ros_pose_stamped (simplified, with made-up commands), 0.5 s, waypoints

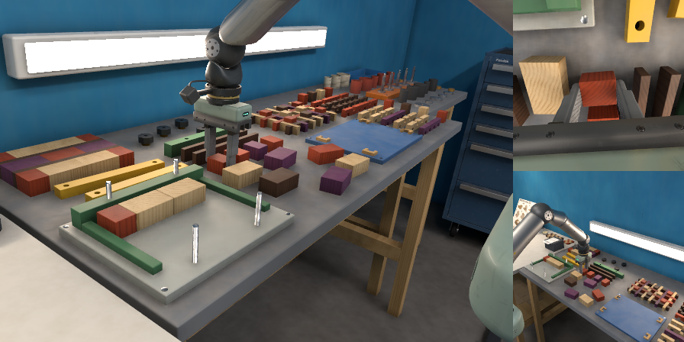R 645 49 27, 0 0 -100, 100 4 0, 42. Base. Camera 100 683 351, 54 -75 -38, -79 -60 7
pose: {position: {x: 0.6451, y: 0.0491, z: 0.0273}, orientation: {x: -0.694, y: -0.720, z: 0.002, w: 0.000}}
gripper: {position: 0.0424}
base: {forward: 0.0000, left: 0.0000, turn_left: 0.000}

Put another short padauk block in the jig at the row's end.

pose: {position: {x: 0.6360, y: 0.0653, z: 0.0607}, orientation: {x: -0.693, y: -0.720, z: 0.003, w: 0.000}}
gripper: {position: 0.0325}
